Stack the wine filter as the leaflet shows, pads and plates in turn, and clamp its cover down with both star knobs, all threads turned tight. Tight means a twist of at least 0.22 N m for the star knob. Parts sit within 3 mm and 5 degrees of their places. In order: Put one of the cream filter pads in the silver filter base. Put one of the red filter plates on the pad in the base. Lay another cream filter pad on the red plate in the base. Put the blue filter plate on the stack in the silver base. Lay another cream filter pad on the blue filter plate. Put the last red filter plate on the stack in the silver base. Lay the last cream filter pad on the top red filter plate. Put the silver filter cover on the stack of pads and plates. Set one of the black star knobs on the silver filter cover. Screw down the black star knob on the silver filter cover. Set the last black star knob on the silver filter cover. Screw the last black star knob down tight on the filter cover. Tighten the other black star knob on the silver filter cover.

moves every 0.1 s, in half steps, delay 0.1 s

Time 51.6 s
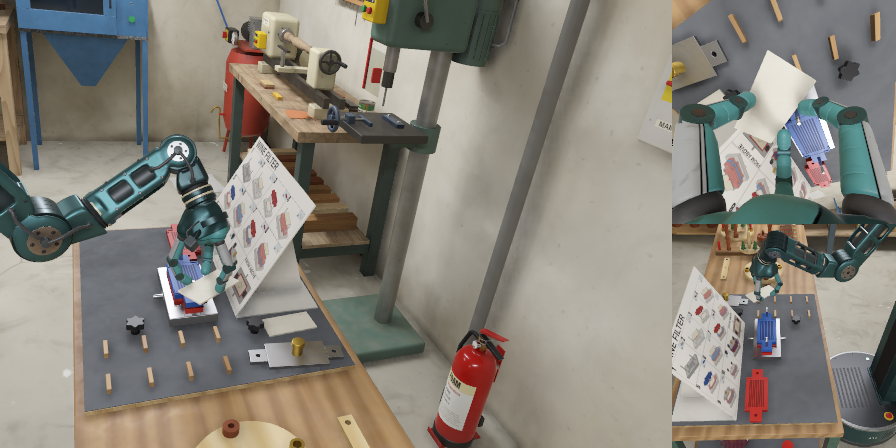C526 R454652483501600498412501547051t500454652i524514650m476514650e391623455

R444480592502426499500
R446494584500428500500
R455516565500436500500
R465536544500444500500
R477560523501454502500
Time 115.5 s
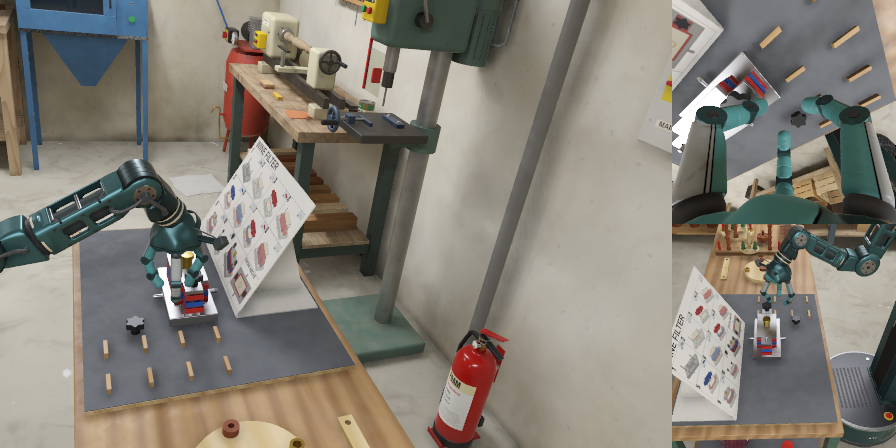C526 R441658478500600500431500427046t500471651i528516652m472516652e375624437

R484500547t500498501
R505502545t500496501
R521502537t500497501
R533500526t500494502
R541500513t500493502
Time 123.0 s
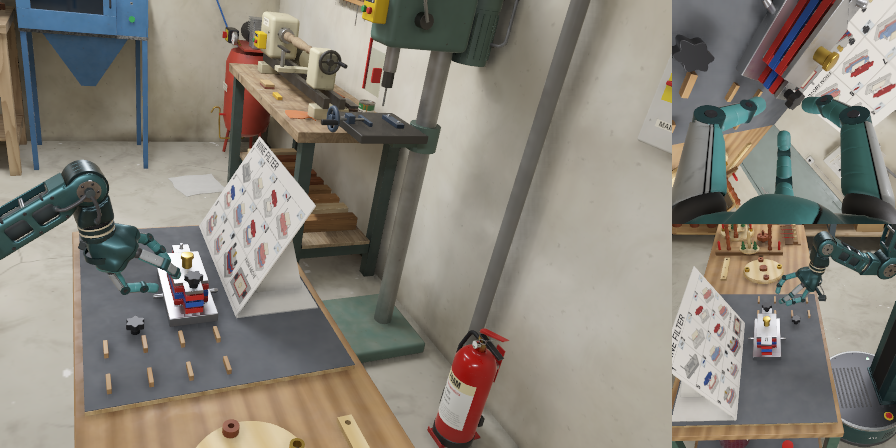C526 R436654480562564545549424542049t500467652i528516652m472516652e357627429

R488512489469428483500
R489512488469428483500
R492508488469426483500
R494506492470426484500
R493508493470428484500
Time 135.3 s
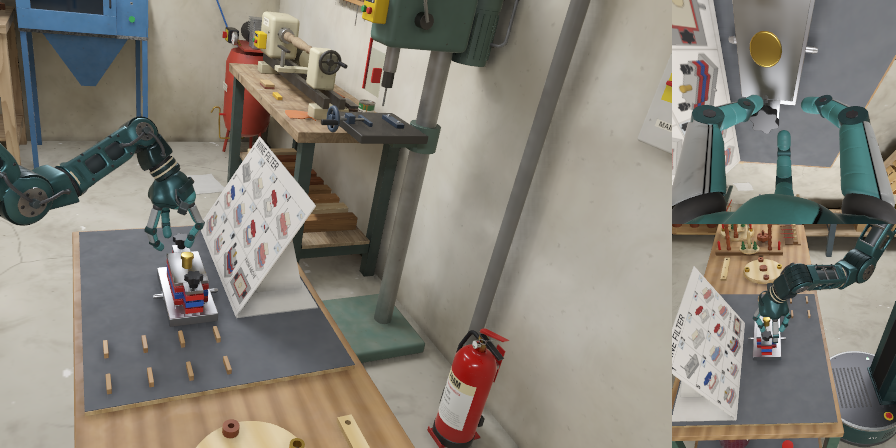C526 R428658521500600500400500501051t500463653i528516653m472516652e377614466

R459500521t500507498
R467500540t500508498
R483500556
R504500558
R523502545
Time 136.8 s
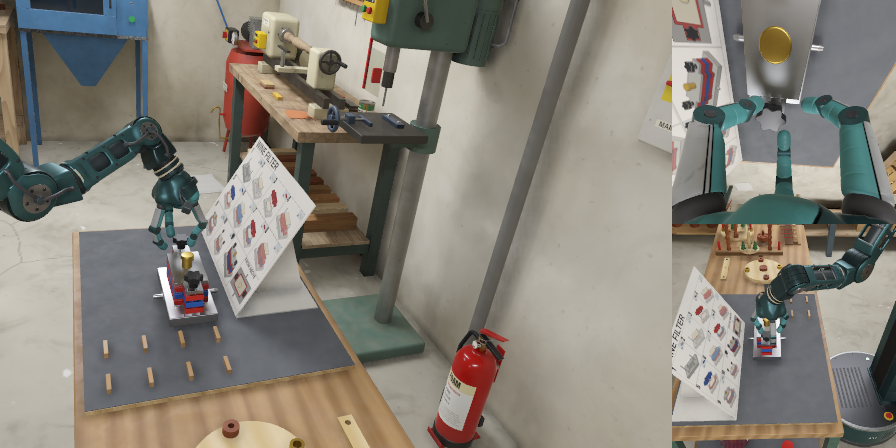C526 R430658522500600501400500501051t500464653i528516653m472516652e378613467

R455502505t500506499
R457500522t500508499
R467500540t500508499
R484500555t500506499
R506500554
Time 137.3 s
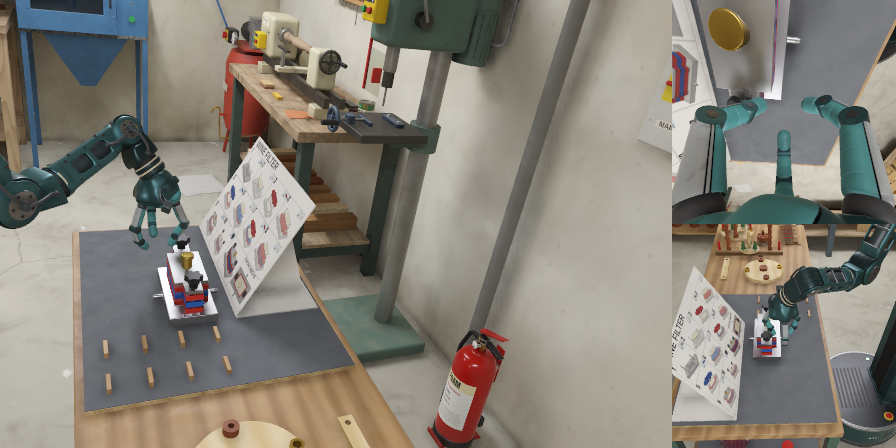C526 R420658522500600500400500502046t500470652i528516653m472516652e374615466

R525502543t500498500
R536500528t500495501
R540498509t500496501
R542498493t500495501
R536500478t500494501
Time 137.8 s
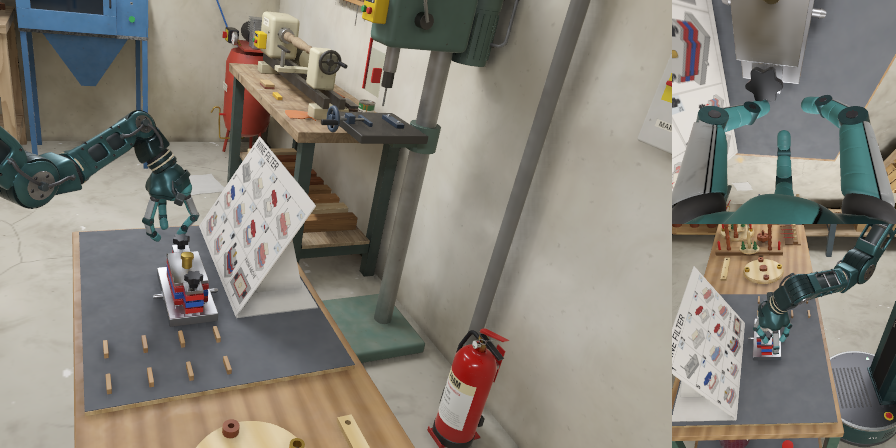C526 R425658532500600500400500501046t500471651i528516653m472516652e378609473

R529500465
R515502458t500496501
R497502456
R478500464
R469498476t500502500
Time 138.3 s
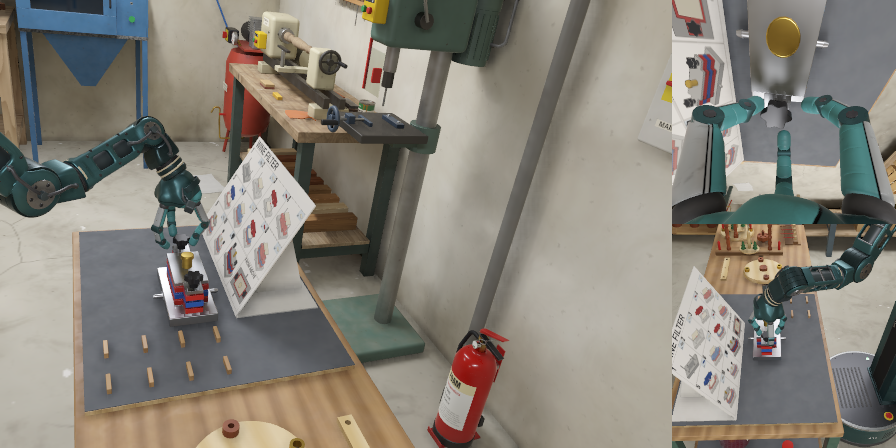C526 R431658525500600500400500501050t500465653i528516653m472516652e379612468

R460500488t500504499
R455502505t500507499
R457500522t500508499
R465500541t500508498
R484500555t500505499
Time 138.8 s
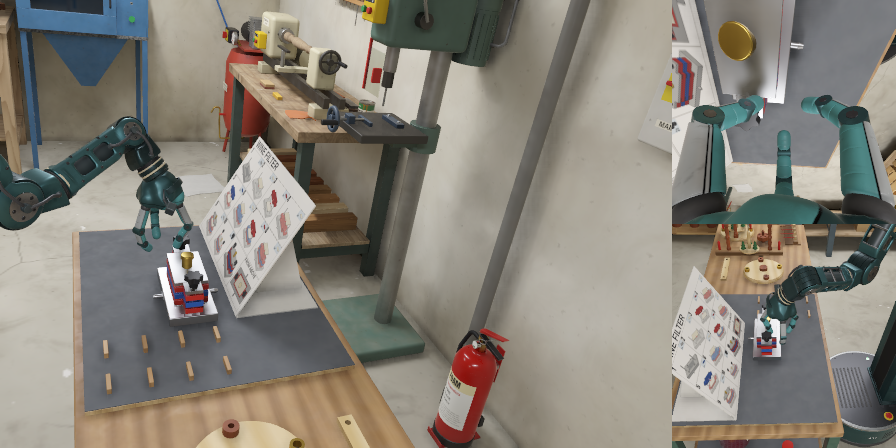C526 R422658520500600500400500502049t500466653i528516653m472516652e374616465

R506502554
R525500543t500498501
R537500526t500495501
R540498509t500496501
R542500493t500495501
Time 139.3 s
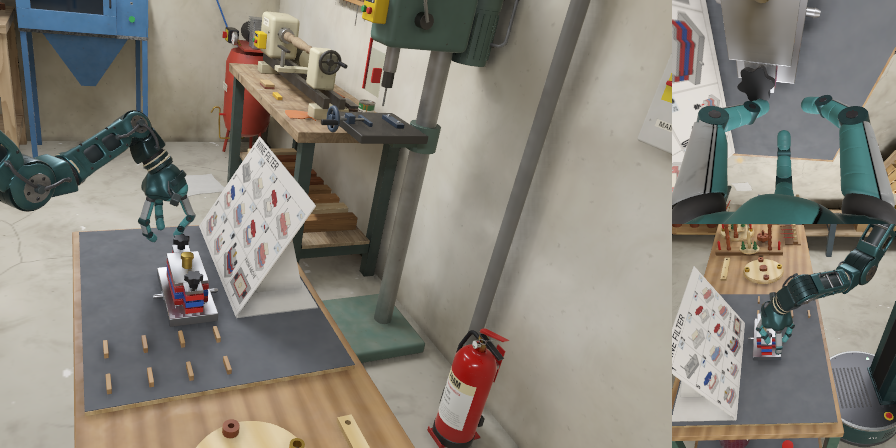C526 R423658531500600500400500501045t500472652i528516653m472516652e377610473

R537500479t500495501
R529500465t500495501
R518500466
R504502478
Rt500501500
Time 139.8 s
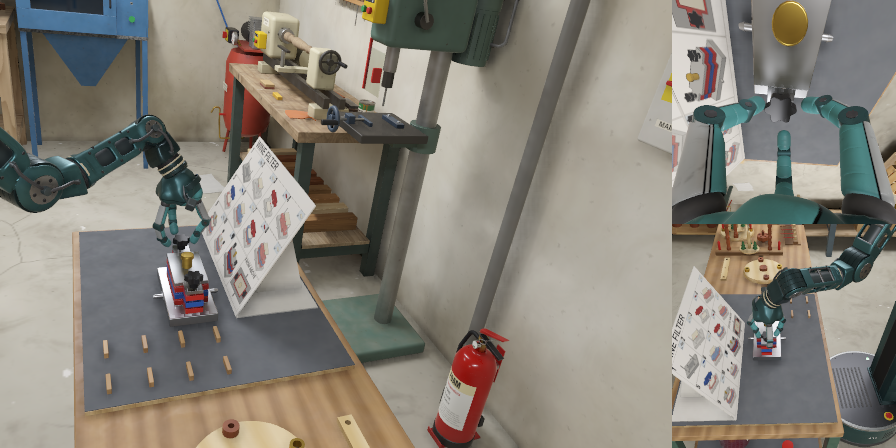C526 R432659526500600500400500501050t500465653i528516653m472516652e380610470

R498500501
Rt500502500
R497500492
R490500475
R480500468t500501499
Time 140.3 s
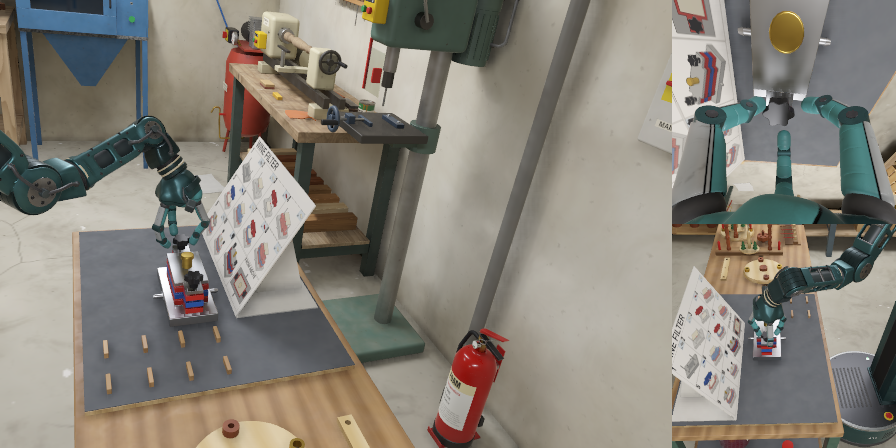C526 R431658526500600500400500501049t500466653i528516653m472516652e380611470

R467500474
R458500488t500504499
R455500505t500506499
R459500521t500507498
R467500540t500508498
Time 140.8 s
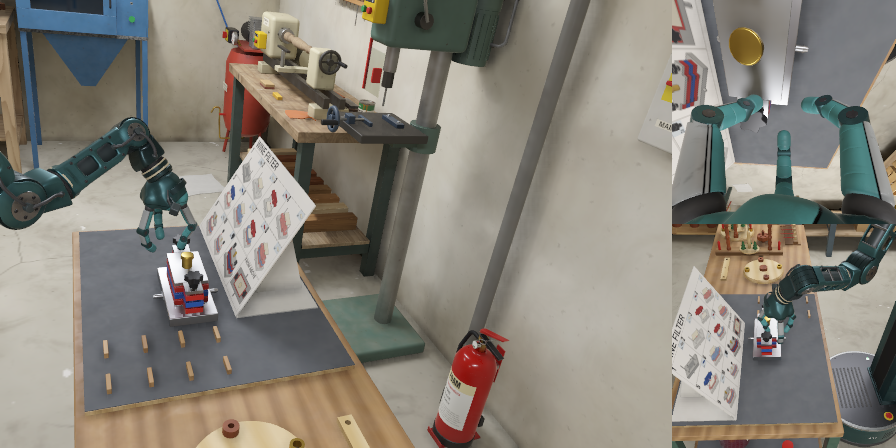C526 R424658520500600500400500502051t500463653i528516653m472516652e375615464

R483500556
R504502555
R523502545t500497501
R536500528t500495502
R542498508t500496501
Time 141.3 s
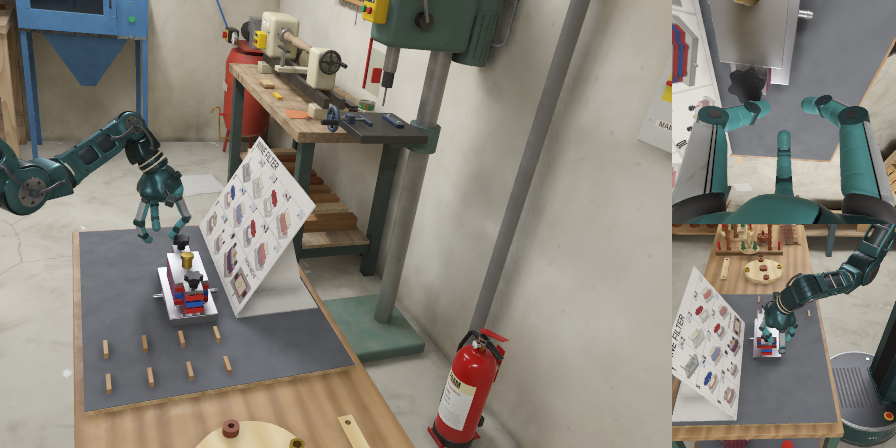C526 R421659529500600500400500501045t500473651i528516653m472516652e376611471

R540498492t500496501
R536500478t500496501
R528500466t500497501
R512502460
R495502457
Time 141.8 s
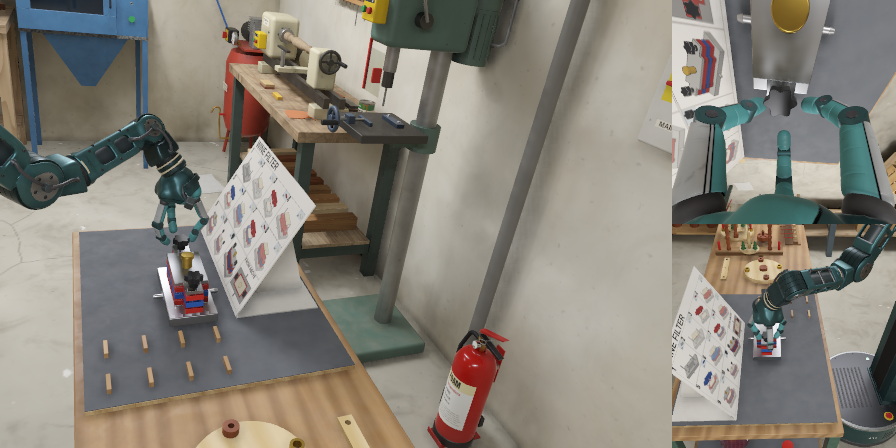C526 R431658528500600500400500501049t500466653i528516653m472516652e380609472

R481498465
R467498474
R459500490t500504499
R456502506t500505499
R460500523t500506498
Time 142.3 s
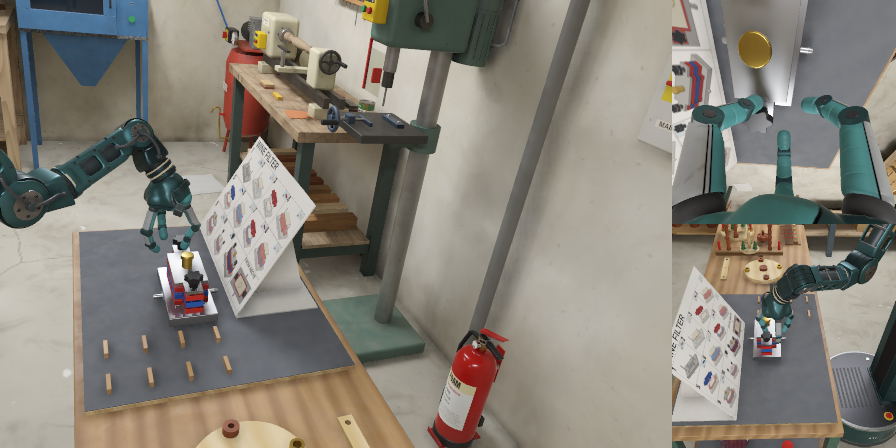C526 R426659520500600500400500501052t500462654i528516653m472516652e376615465

R467500540t500507498
R481500557t500507498
R503500561
R523502547t500498501
R536500528t500496502
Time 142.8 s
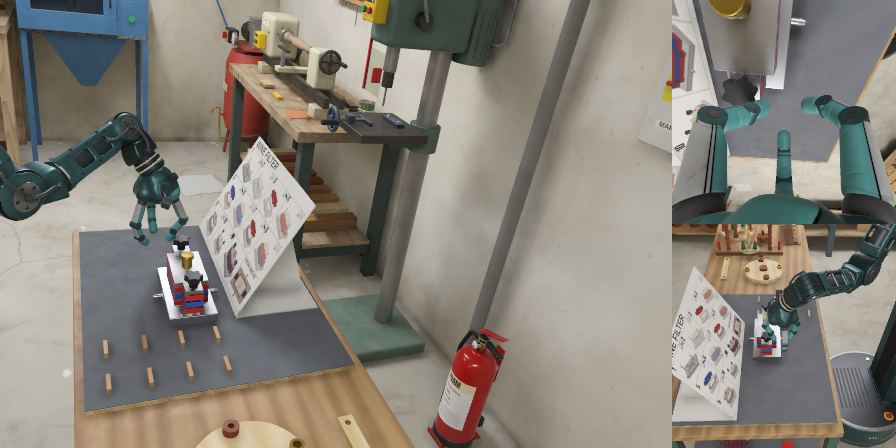C526 R420659528500600500400500502045t500473650i528516653m472516652e374613470

R542498508t500496501
R542498493t500497501
R536500478t500496501
R528500466t500496501
R515500458
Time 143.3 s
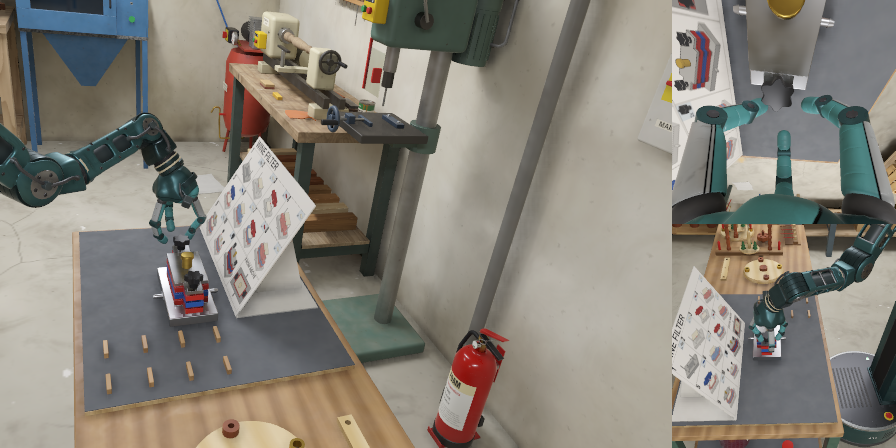C526 R429659530500600500400500501047t500469652i528516653m472516652e380609473

R498500455
R479500463
R466500475t500501500
R459500490t500503499
R455502505t500506499
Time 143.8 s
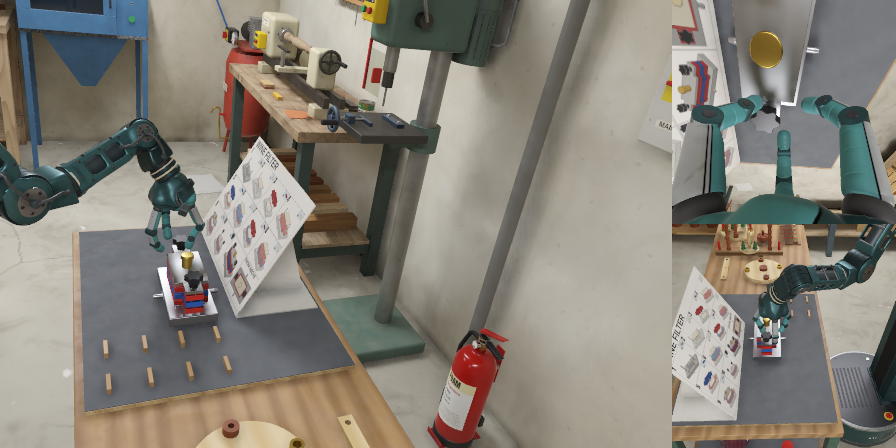C526 R428659521500600500400500501052t500462654i528516653m472516652e377614465

R457500522t500508498
R465500541t500509498
R482500554t500508498
R503500561
R525502546t500498501
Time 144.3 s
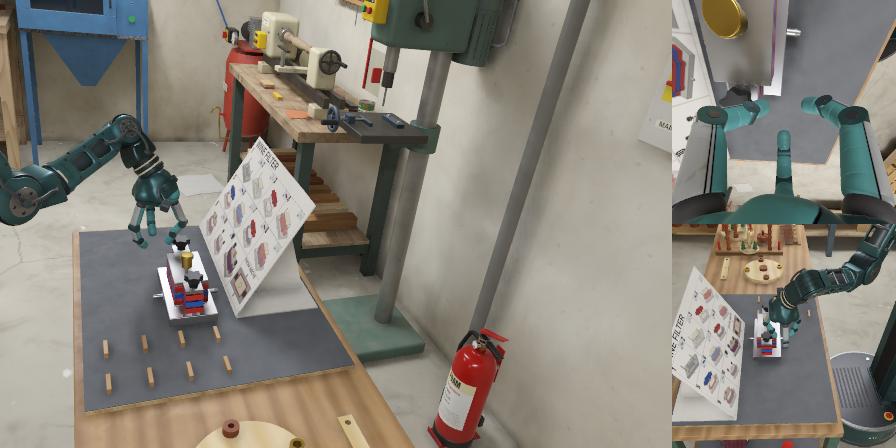C526 R420659524500600500400500502045t500473651i528516653m472516652e374614467

R536500528t500496501
R541498506t500495502
R540496492t500496501
R534498479
R528500466
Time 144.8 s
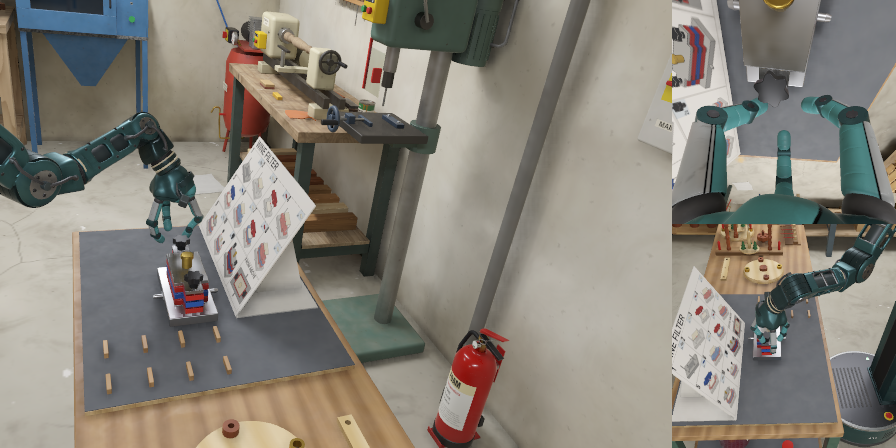C526 R427659531499600500400499501047t500470652i528516653m472516652e379609473

R521502464t500498501
R521500478t500499500
R515498494500482500500
R508498502500448500500t500501500
R502500503500422500500t500501500
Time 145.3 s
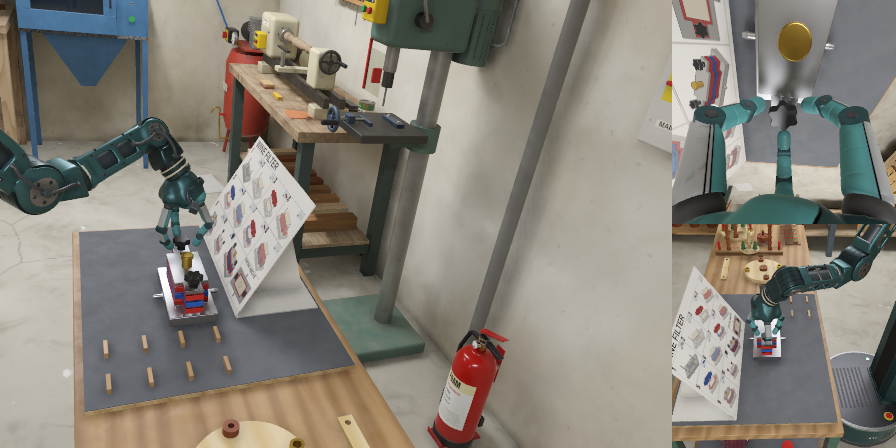C526 R433659525500600500400500500049t500466653i528516653m472516652e381610470

R500500500500412500500
R502498499502430499500
R502500499502464499500
hold
hold
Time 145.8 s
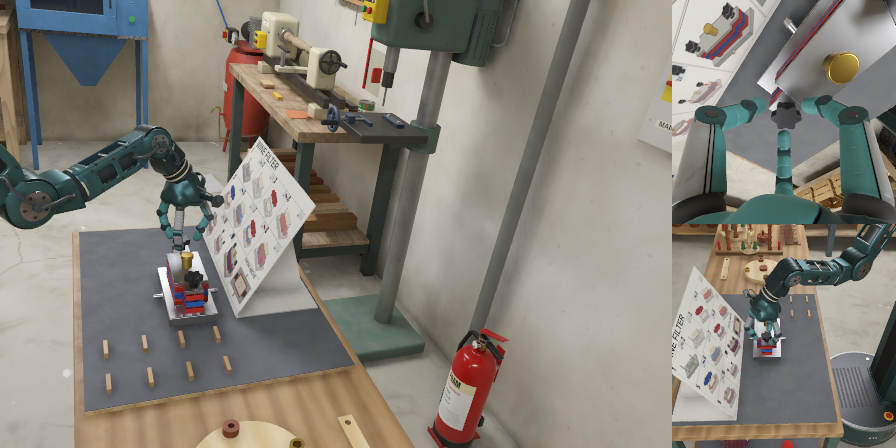C526 R434658526500600500418500443049t500467653i528516653m472516652e381614464

R498500501500500500500
hold
Rt500506500i495497500m505497500
Rt500512500i490494500m510494500
R499500498500502500500t500512500i489494500m510494500
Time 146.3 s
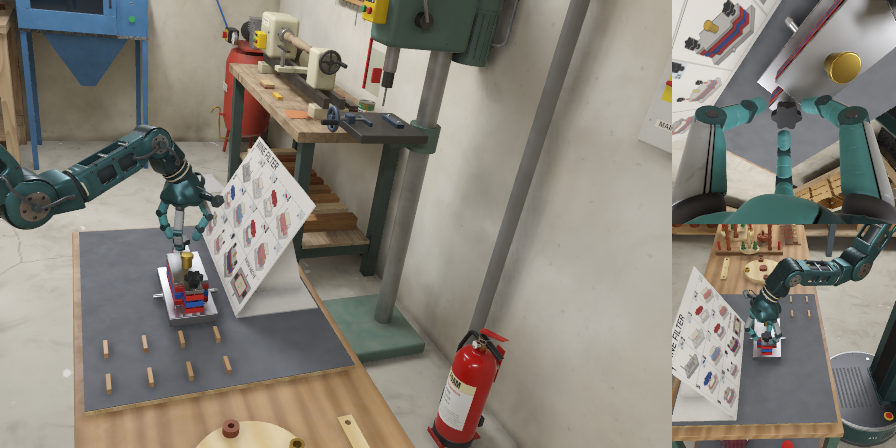C526 R434659526500600500418500442046t500469653i527516653m473516652e381614463

Rt500513500i489493500m511494500
Rt500505499i497498498m502499499
Rt500511493i483490490m515491491
R497502499500502500500t500522486i470483479m528484480
Rt500529482i463479472m535480473
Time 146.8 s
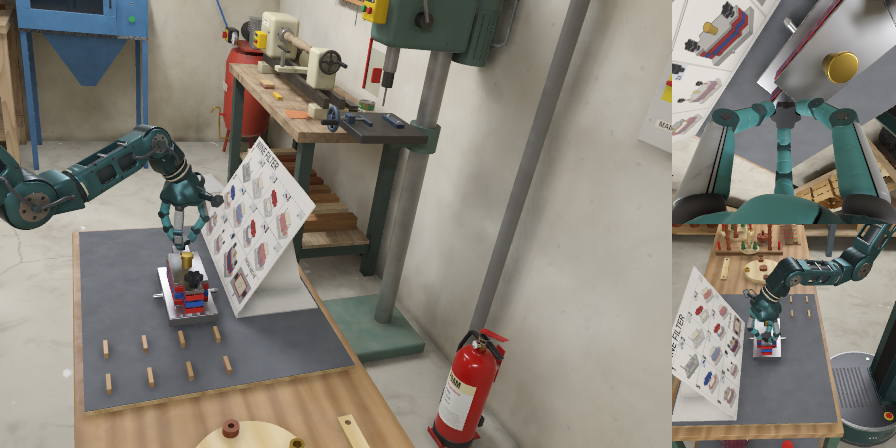C526 R434659526500600500418500443029t500479653i521512653m480511653e381614463

Rt500523488i469482480m528484481
Ri470483480
R500498500500514500500t500525486i467481477m531482478
R500498500500534500500t500528484i464479474m534481475
R498498501500550500500
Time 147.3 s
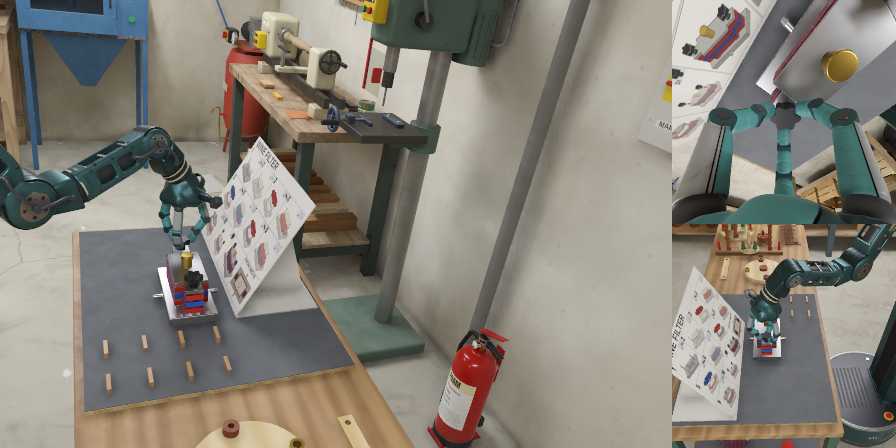C526 R434659526500600500416500446027t500479652i520512653m481511652e381614464

R498498501500556500500
R498498501500558500500
R498498501500558500500
R498498501500550500500
R498498501500538500500
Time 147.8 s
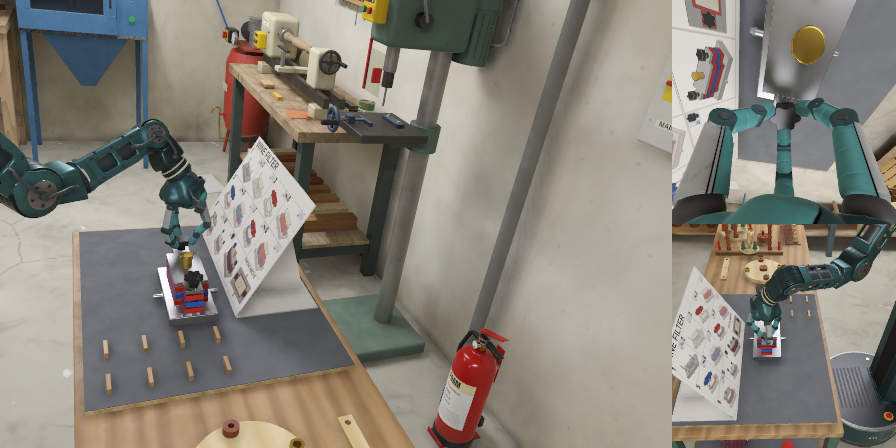C526 R434659526500600500400500494027t500479652i520512653m481511652e381611469

R498498501500526500500
R498496501500522500500
R498496501500520500500
R498498501500520500500
R498498501500520500500
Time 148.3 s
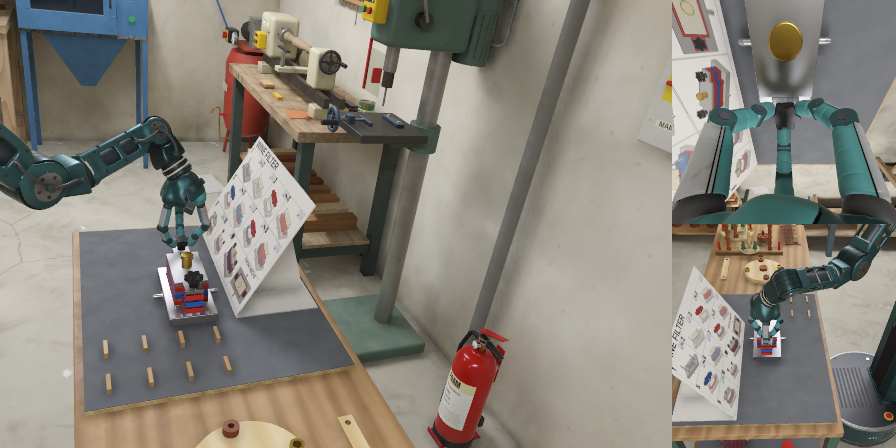C526 R434659525500600500401500515027t500479652i520512653m481511652e382609472

R498496501500522500500
R497498502500522500500
R497498502500520500500
R497496502500520500500
R497496502500520500500
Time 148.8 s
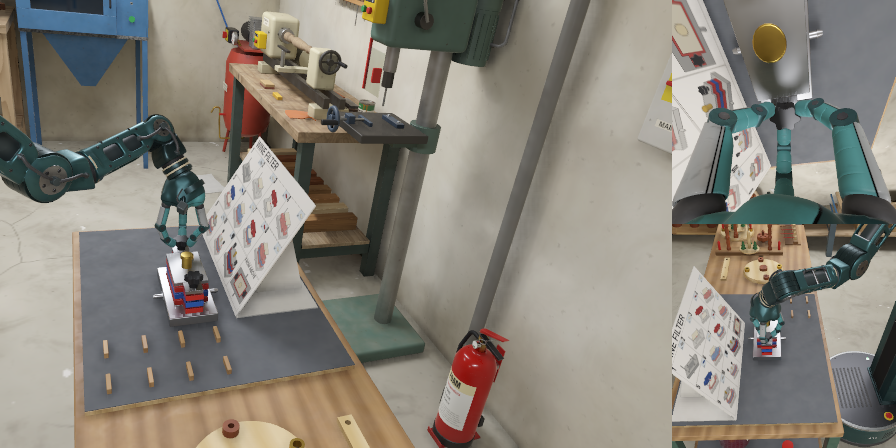C526 R434659525500600500405500531027t500479652i520512653m481511652e383606475

R497498502500530500500
R497498502503544501500
R497496502503546501500
R497496502500536500500
R497496502498526501500
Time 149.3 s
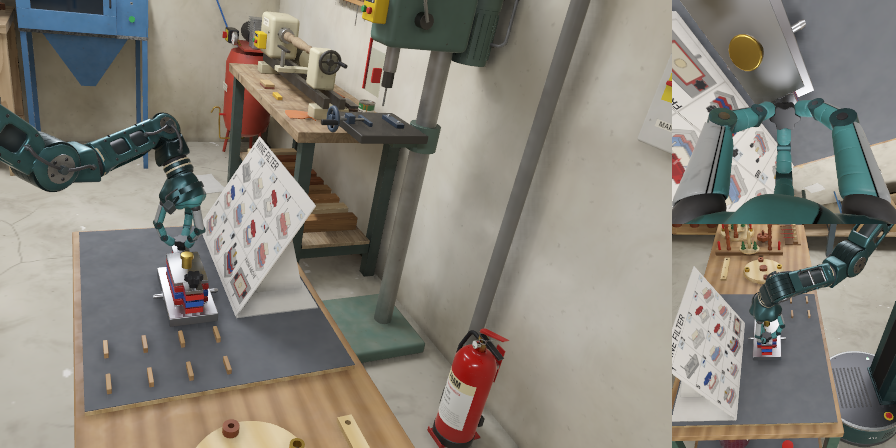C526 R434659525500600500418500557027t500479652i520512652m481511652e385602478

R497496502500522500500
R497496502500520500500
R497496502500520500500
R497496502501530502500
R497498502501544502500
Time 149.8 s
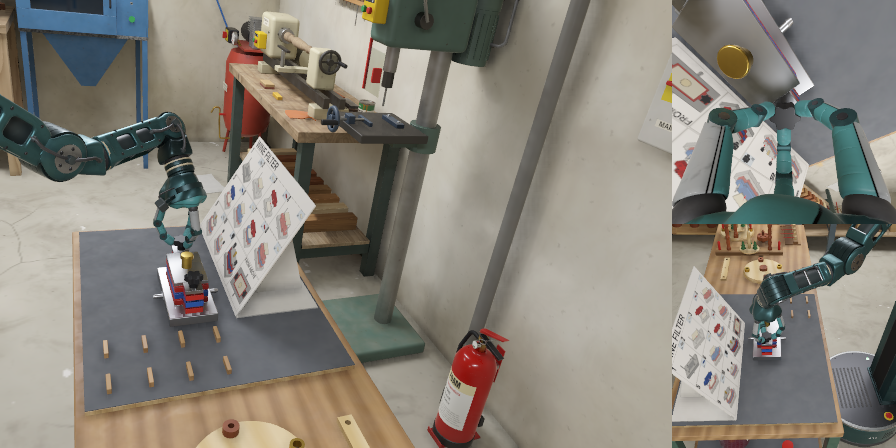C526 R434659525500600499429501570027t500479652i520512652m481511652e387599481

R498500501500496500500
hold
hold
hold
hold
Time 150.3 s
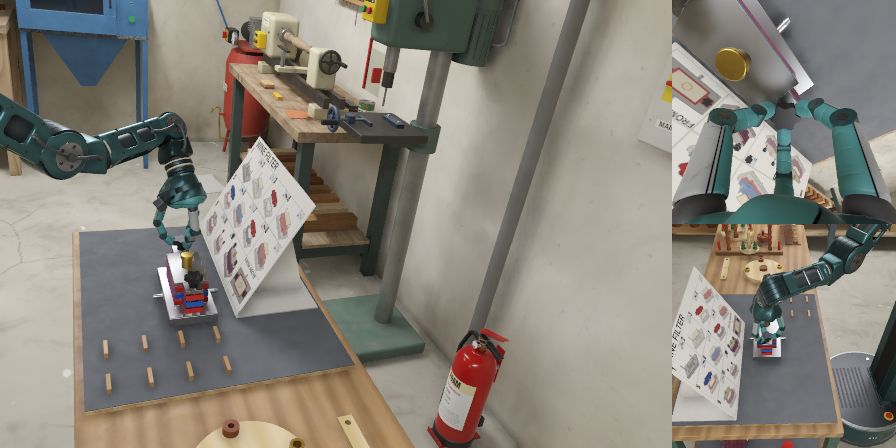C526 R434659525501600500430501572027t500479652i520512652m481511652e387598482

R498498501500510500500
R498498501500522500500
R498498501500528500500
R498498501500528500500
R498498501500518500500
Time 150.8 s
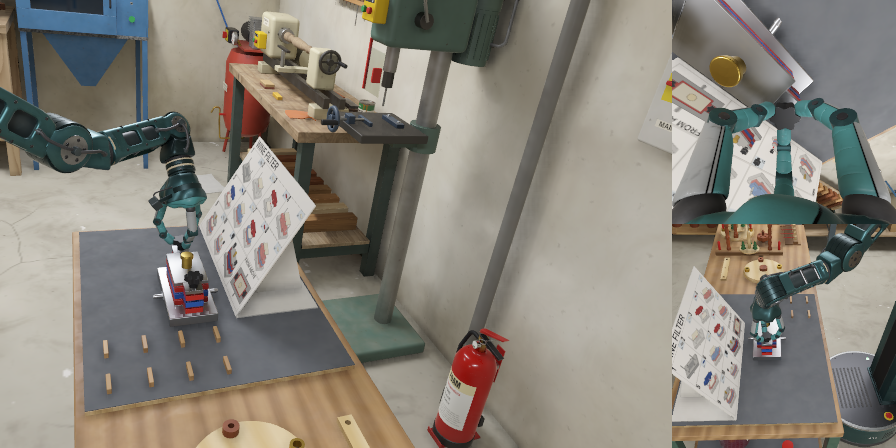C526 R434659525500600499441501581027t500479652i520512652m481511652e389595484

hold
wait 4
Rt500515493i480488490m519489490
Rt500499500i499500500m501500500
Ri501500500m499500500
Rt500499500i501501500m499501500
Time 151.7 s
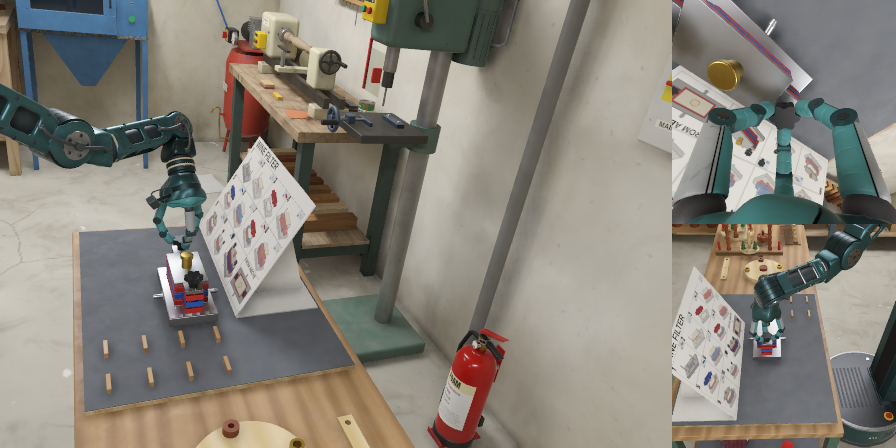C526 R434659525500600499445501584030t500477652i521512653m480511652e390593485

Rt500499499i501501499m499501499
R499500498500502500500t500499499i502501499m498501499
Rt500492500i506503500m493504500
Rt500492500i505503500
R500500500
Rt500499500
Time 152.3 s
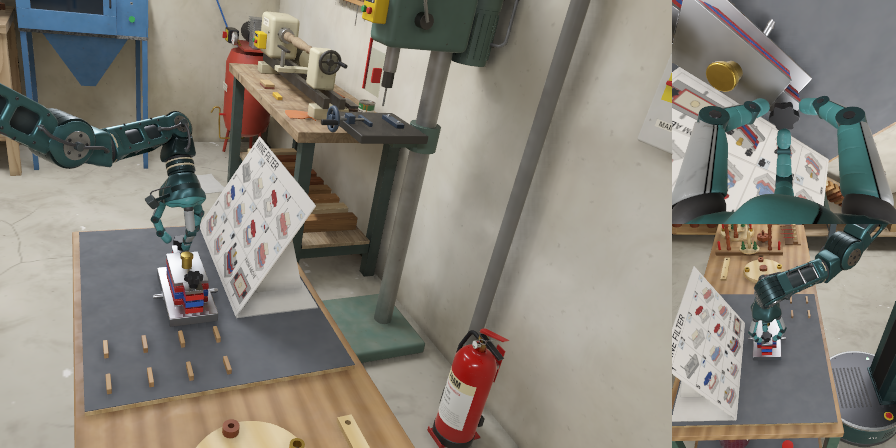C526 R434659525501600499446501584044t500469652i526515653m474515652e390593485

R501500502500480500500
R501500502500442500500
R499502498500414500500
R498500497500404500500
R499500498500402500500
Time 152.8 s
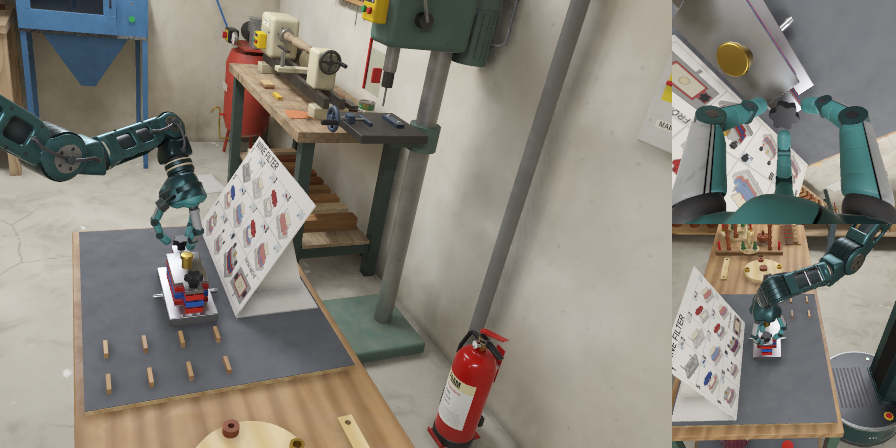C526 R434659526500600500421500562047t500468652i528516652m472516652e386600480

R502500499500402500500
R502500499500402500500
R501500497500404500500
R499500498500404500500
R499500498500402500500
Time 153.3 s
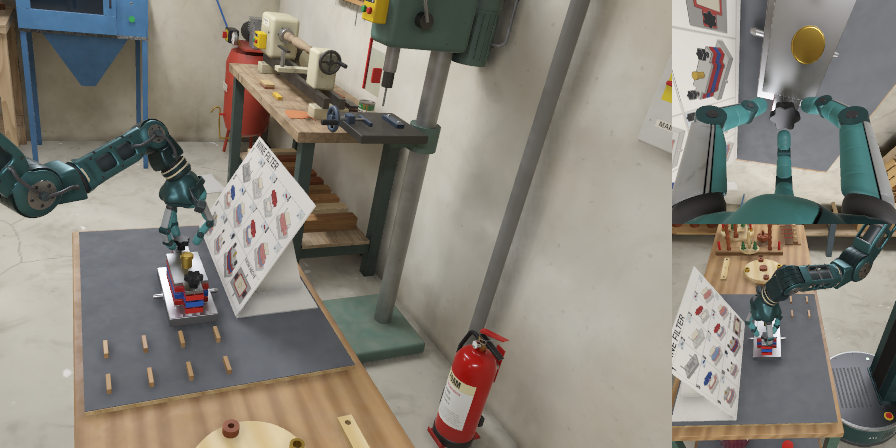C526 R434659525500600500402500480047t500468652i528516652m472516652e381612468

R502500499500422500500
R504500499500460500500
hold
R500500500
hold
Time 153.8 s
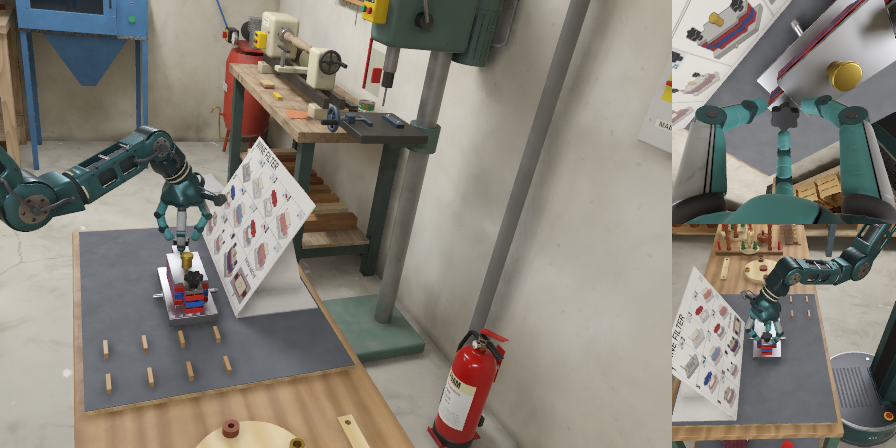C526 R434659525500600500425500434047t500468652i528516652m472516652e381614462

Rt500505500i495497500m505497500
Rt500510500i490494500m509495500
Rt500511500i490494500m510494500
R503498501500502500500t500511500i489494500m510494500
Rt500505498i492495496m508495496
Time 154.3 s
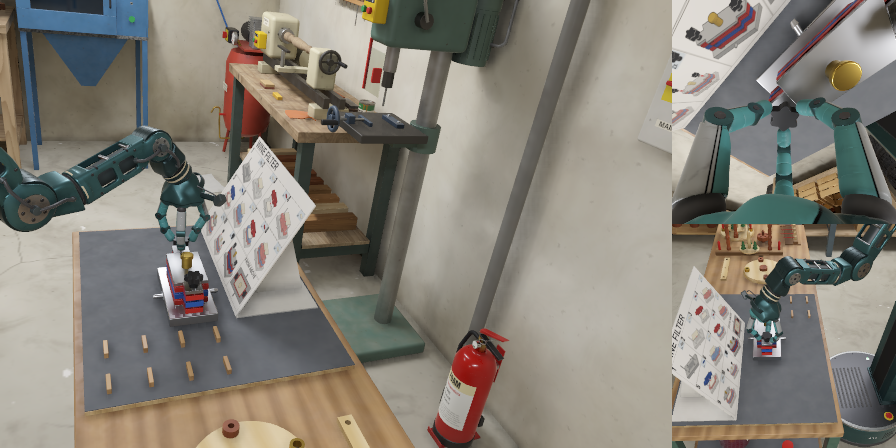C526 R434659525500600500425500434034t500476653i522513653m477513653e381614462

Rt500515491i478487486m522487486
Rt500526484i466481474m534481475
R501498502500502500500t500528483i465480473m536480473
Rt500527485m535480475
Ri466480475
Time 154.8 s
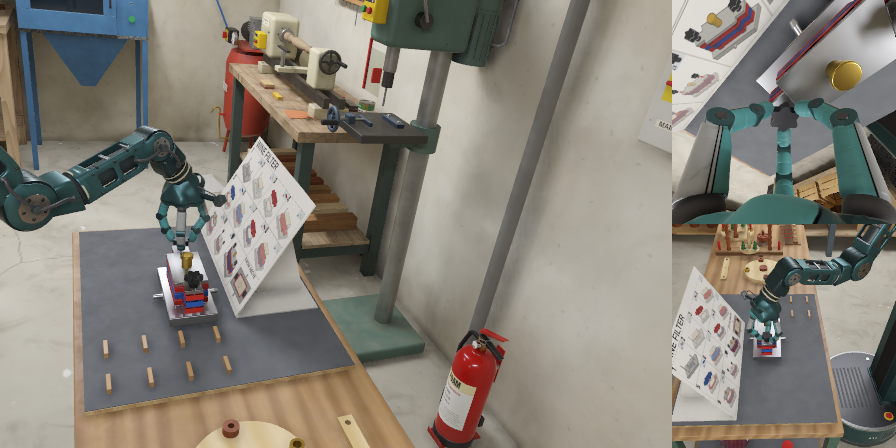C526 R434659525500600499424500435031t500477652i520512652m479512652e381614463

R501496502502508499500
R501496502502518499500
R501496502500526500500
R501496502500528500500
R501496502500528500500
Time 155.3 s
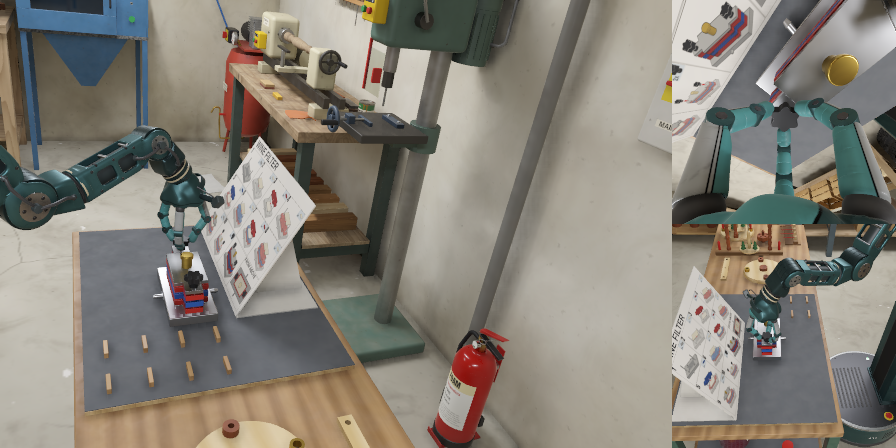C526 R434659525500600499417500444031t500478652i520512652m478512652e381614463

R500496500502528499500
R501496502501524497500
hold
R501496502500508500500
hold
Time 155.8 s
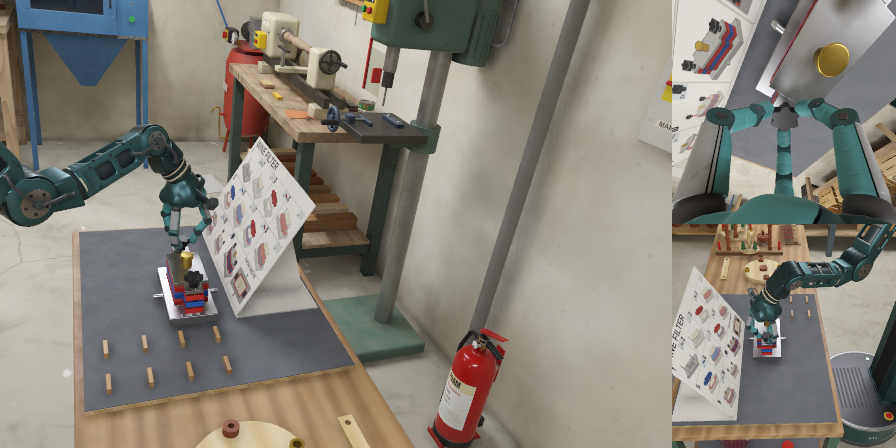C526 R434659525501600499409500458031t500478652i521512652m478512652e381613465

hold
R501496502500516500500
R501496502500530500500
R501496502502538499500
R501496502502538499500
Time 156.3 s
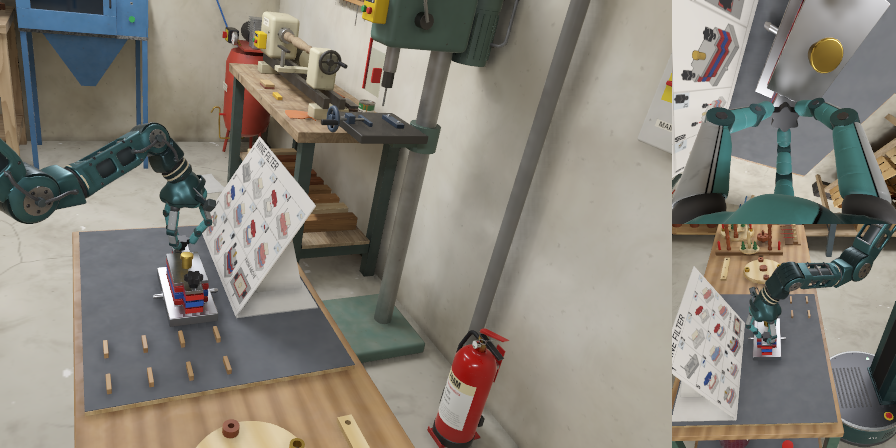C526 R434659525500600499406500466031t500478652i521512652m478512652e381613466

R501496502501526497500i465481474
hold
R501496502500504500500
Ri464481474
Ri464481474
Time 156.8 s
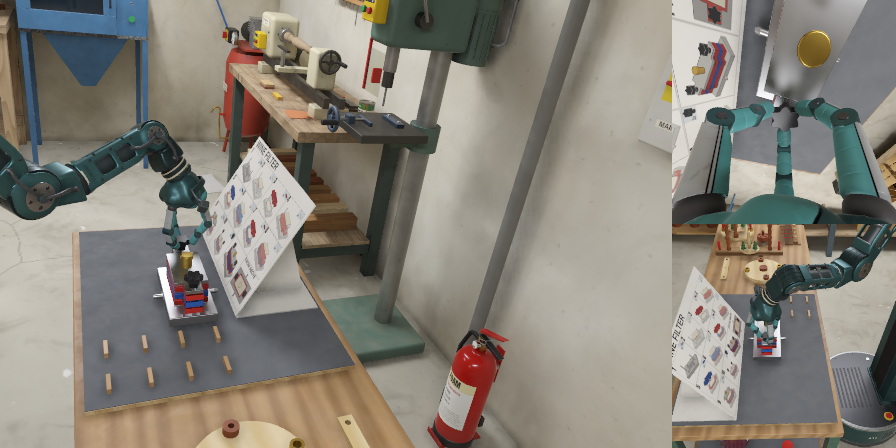C526 R434659525500600499402500482031t500478651i521512652m478512652e381612468

R501496502500506500500i464481474
R501496502500512500500i464481474m536481474
R501496502502518499500i464481474m536481474
R501496502502522499500t500525486i464481474m536481475
R498496501502522499500i464481474m536481474
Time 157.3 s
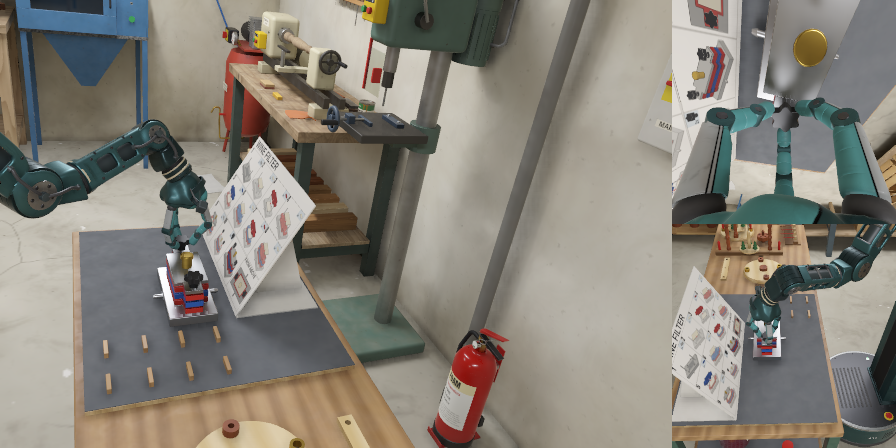C526 R434659525500600500401500488031t500478651i521512652m478512652e381611468

R499496503500516500500i464481474m536481474
Ri464481474m536481474
Ri464481474m536481474
Ri464481474m536481474
R498496501501506497500i464481474m536481474
R498496501502516499500i463482474m536481474
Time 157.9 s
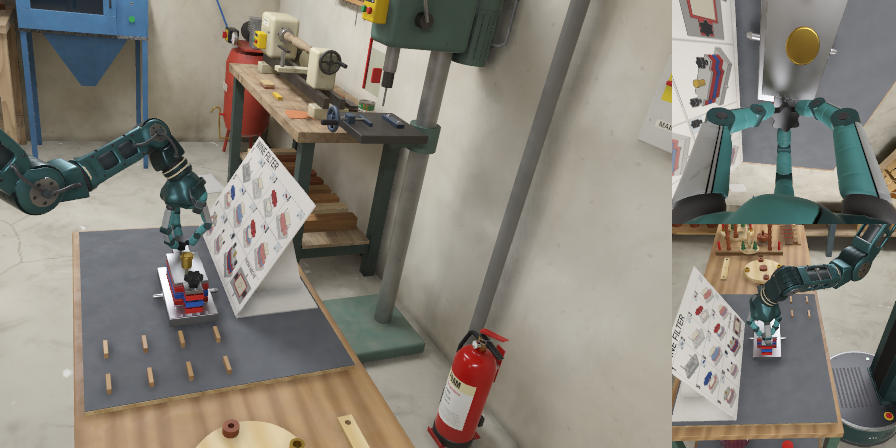C526 R434659525500600499400500496031t500478651i521512652m479512652e381610470

R498496501500526500500i463482474m536481474
R499496503500532500500i463482474m536481474
R499496503500532500500i464482474m537481474
R499496503502522499500i463482474m537481474
Ri463482474m537481474
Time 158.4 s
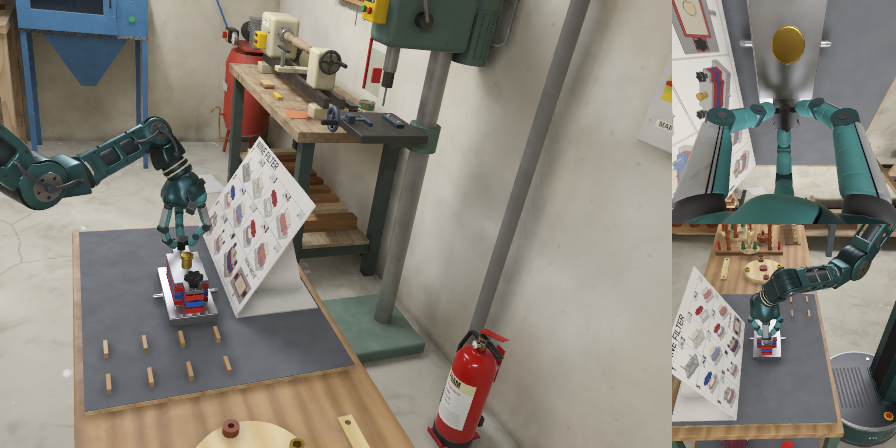C526 R434659525500600499401500513030t500479651i521512652m478513652e382608472

Rt500522488i463482474m537481474
Ri463482473m537481473
R498496504500506500500i463482473m537482473
R498496504500518500500i463483473m537482473
R498496504500532500500i462483473m538482473
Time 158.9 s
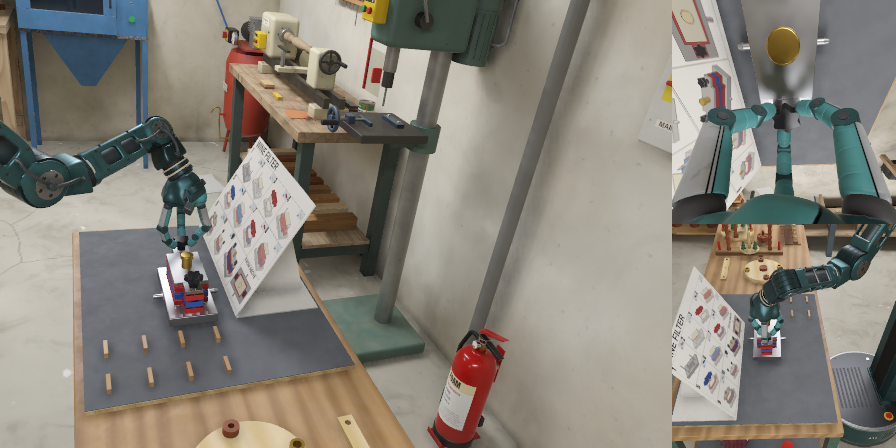C526 R435659525500600499402500519030t500480650i521512652m478512652e382608473

R496496505502538499500i462483473m538482473
R498496504501538497500i462483473m538482474
R498496504499526498500i462483472m537483474
R499496503500512500500i462483473m535484475
Ri463483473m535484475
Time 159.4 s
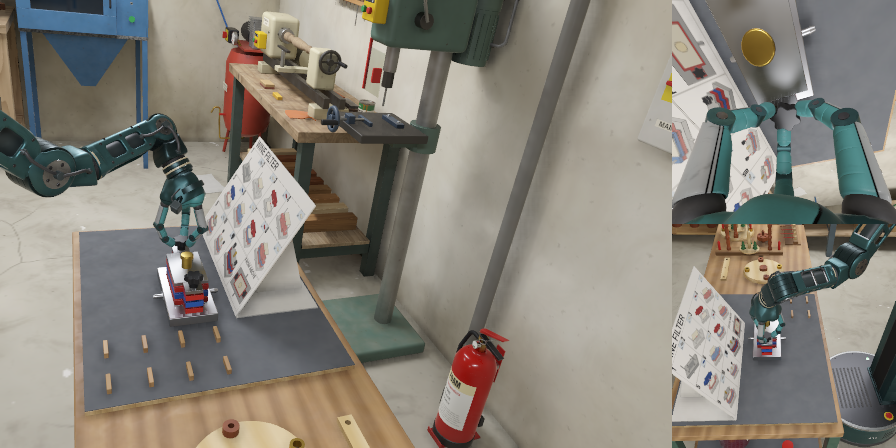C526 R434659525501600499409501542028t500479651i520512652m481511651e384604476

Ri463483474m534485476
R501496502500506500500i463483473m534485475
R501496502500518500500i463483473m535485475
R501496502500530500500i463483473m534485475
R501496502502538499500i463483473m534485476
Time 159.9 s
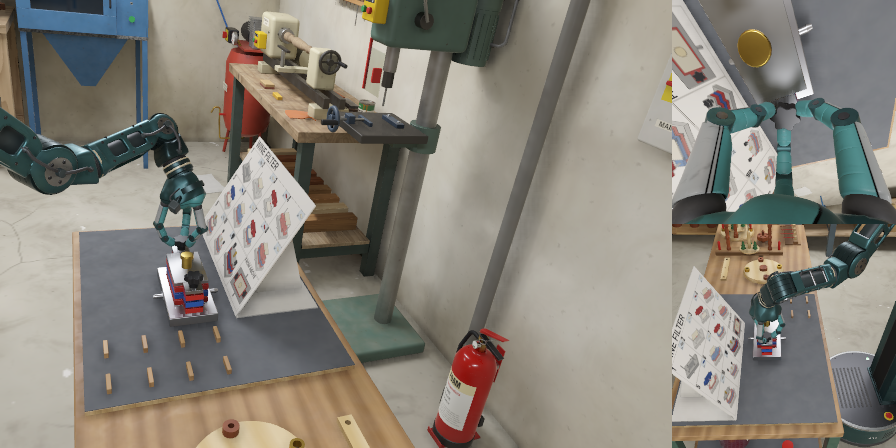C526 R434659525500600499412501548028t500479651i520512652m481511651e384603477

R500496500502538499500i463483473m534485476
R500496500502526499500i463483473m534485476
R501496502500514500500i463483473m534485476
Ri463483473m534485476
Ri463483473m534485476
